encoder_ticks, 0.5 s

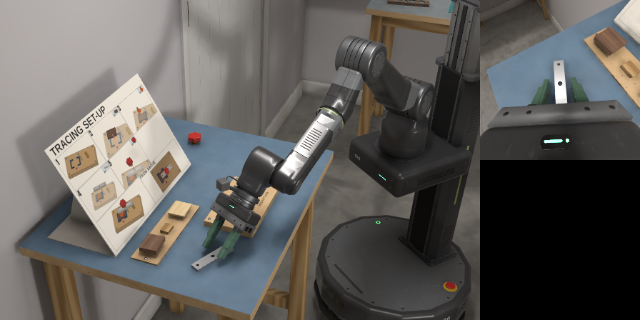R joints -24 61 52 -15 25 21, 843 257 28, 65 17 -74, 25 -97 0, 42. Torso joints 357. Base. Camera 1332 1294 1030, -39 -74 -55, -88 47 0
1772,2744,2642,1877,2338,2284,42,357,0,0,2048

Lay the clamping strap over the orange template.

1773,2764,2625,1874,2334,2286,16,357,0,0,2048
